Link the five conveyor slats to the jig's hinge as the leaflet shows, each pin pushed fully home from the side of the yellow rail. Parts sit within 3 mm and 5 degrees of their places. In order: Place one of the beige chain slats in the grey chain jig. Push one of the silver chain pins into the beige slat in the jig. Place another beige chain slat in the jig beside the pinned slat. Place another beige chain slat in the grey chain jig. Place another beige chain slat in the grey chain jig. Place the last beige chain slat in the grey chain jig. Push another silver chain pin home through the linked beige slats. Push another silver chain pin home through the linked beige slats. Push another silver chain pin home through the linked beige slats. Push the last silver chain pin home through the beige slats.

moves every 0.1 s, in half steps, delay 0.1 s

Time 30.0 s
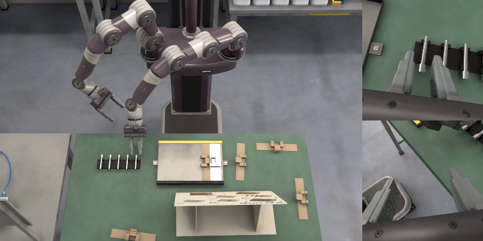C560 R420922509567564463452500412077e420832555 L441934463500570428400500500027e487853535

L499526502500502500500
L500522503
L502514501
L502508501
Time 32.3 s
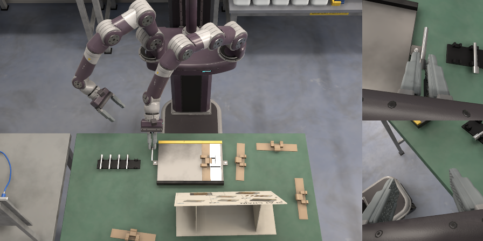C560 R421922509567564463452500412077e420833555 L465928468499569428400499501011e498829534

L604498524e539466491
L602496523501500498500e540470490
L602500523e541476488
L601502525e541484485
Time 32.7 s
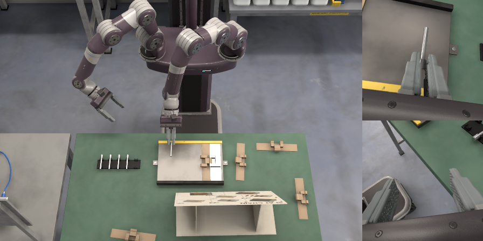C560 R421922509567564463452500412077e420833555 L489927473499570428400500501011e507822532

L601504525e541488481
L602506523e544492478
L601508522e546498474
L599510523
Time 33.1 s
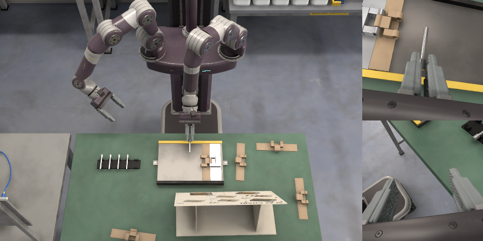C560 R420922509567564463452500412077e420833555 L508928477499570428400500501011e517820527

L588514522
L571522518
L542526511
L516524505500500500500
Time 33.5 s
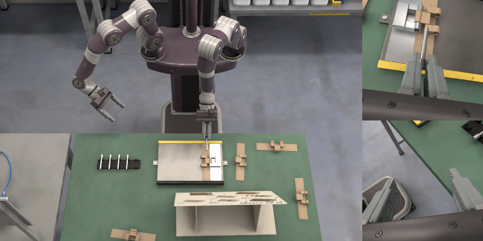C560 R421922509567564463452500412077e420833555 L525933481500570428400500501011e525824521

L503514502
L500504503
hold
hold
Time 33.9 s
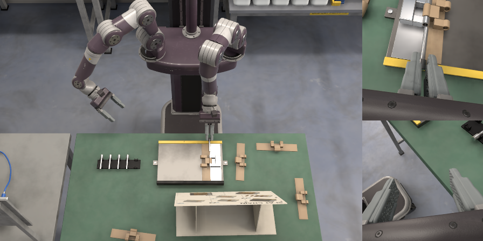C560 R420922509567564463452500412077e420833555 L526935481500570428400500501011e525826520

hold
L501502498
L502504497
L505506496
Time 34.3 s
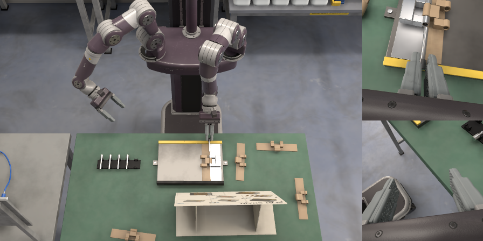C560 R420922509567564463452500412077e420833555 L526936481500570428400500501011e525827520

L505508496
L505506496
L504504495
L503502492
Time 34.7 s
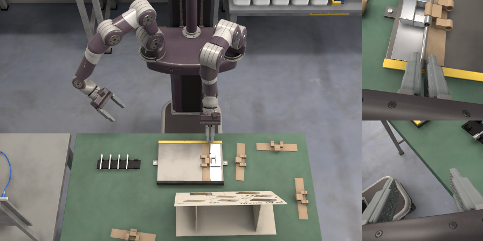C560 R420922509567564463452500412077e420833555 L526938479500570428400500501011e526829518

L502500491
L502500491500502500500
L502500491
L503498492
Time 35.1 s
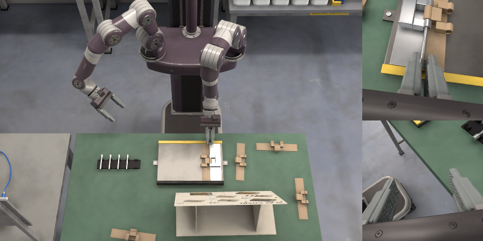C560 R421922509567564463452500412077e420833555 L526938477499570428400500502011e527829518

L503498492
L502498491
L502498491
L502498491
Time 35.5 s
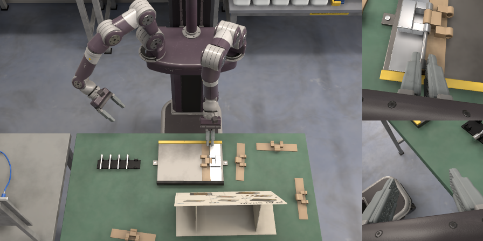C560 R420922509567564463452500412077e420833555 L526938475499570428400500502011e527829517

L502498491
L502496491
L503496490
L503498490
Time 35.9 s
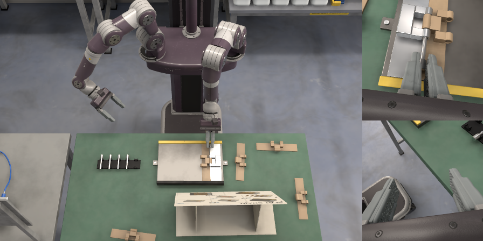C560 R421922509567564463452500412077e420833555 L526938472499570428400500502011e528829517

L503498492
L503498492
L502498491
L502498491
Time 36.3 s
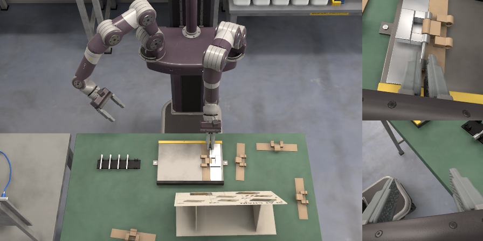C560 R420922509567564463452500412077e420833555 L526938470499570428400500502011e529829516

L503498492
L504498491
L503498490
L503498490
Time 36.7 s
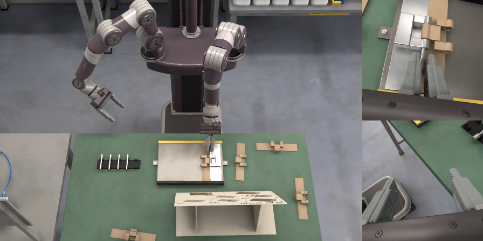C560 R420922509567564463452500412077e420833555 L526938468499570429400500502011e530829515

L503498490
L503498492
L503498492
L504498491
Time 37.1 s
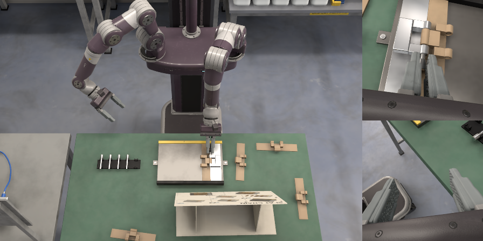C560 R420922509567564463452500412077e420833555 L526938465499570429400500502011e530829515

L504498491
L504498491
L503498492
hold
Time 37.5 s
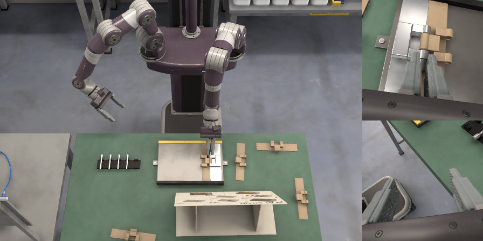C560 R420922509567564463452500412077e420833555 L526938464499570429400500502011e531829514

hold
hold
L504496498497498500516
hold
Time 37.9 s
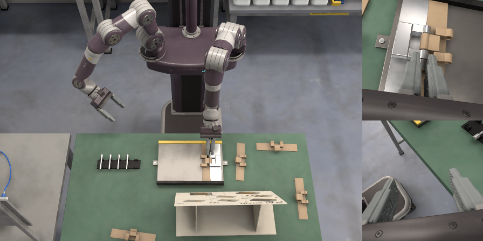C560 R420922509567564463452500412077e420833555 L526938463499570428400500502026e531829514

L503500502
hold
hold
hold
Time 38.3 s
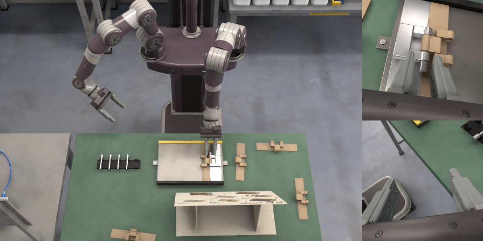C560 R421922509567564463452500412077e420833555 L527938463499569428400500501027e531830514

hold
R507494510 L502490501
R515490521 L502480501
R524484538 L503464502
R534482552 L503450502
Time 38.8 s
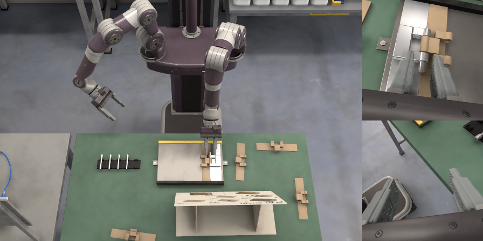C560 R423921513567564463451500413077e423830558 L526934463499570428400500501027e531826516

R539488558 L502442501
R539496558500500500500 L502446501
R530500544 L502460501
R520500527e494482505 L500474500e505486511
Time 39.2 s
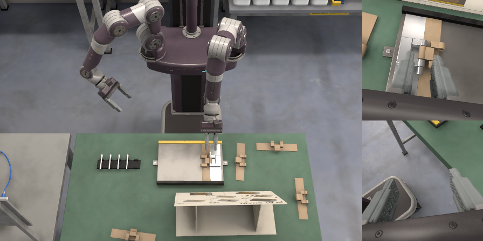C560 R430919523566564462451499413077e428826564 L527924464499569428400500501027e533817522

R511500513 L501488498
R504500505 L500496500
hold
hold
